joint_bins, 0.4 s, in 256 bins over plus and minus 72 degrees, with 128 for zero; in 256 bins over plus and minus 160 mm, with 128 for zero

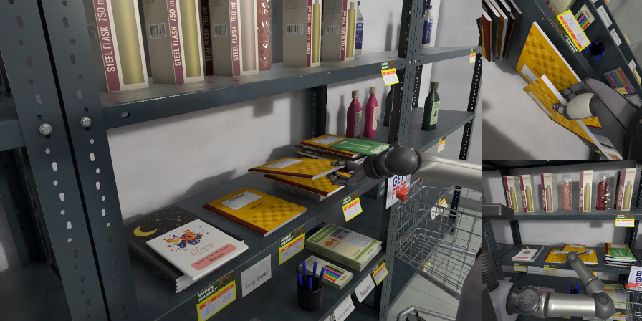R joints 128 93 66 126 53 50 48, 531 -319 121, 97 -2 22, 22 -1 -97, 5, tips 14 40 102, 17 57 104, 3 58 105, -10 56 102. Torso joints 594. Base. Camera 57 502 459, 68 -65 -32, -70 -71 -5

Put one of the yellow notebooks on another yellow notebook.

128 105 127 142 115 146 163 0 128 128 128 128 128 128 128 128 128 128 128 128 128 128 128 128
